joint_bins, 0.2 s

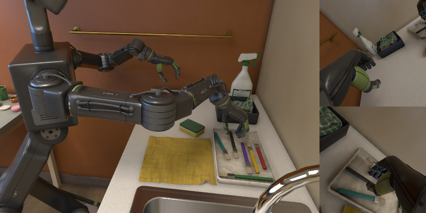R joints 89 35 -93 72 56 -69 68, 661 -246 972, 0 1 -100, 92 -38 0, 21, tips 15 30 124, 21 65 125, 4 67 125, -12 67 122, -27 69 109. L joints 58 44 -47 118 39 -74 40, 543 140 1067, 33 -10 -94, -89 29 -35, 41, tips 15 -19 124, 21 -75 125, 4 -75 125, -13 -76 122, -28 -77 109. Torso joints 440. Base. Camera 156 -904 1483, 27 85 -46, 95 -30 0

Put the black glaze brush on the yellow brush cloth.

122 128 126 123 122 129 136 63 128 128 128 128 128 128 128 128 128 128 128 128 128 128 128 128 128 128 128 128 128 128 109 128 128 128 128 128 128 128 128 128 128 128 128 128 128 128 128 128 128 128
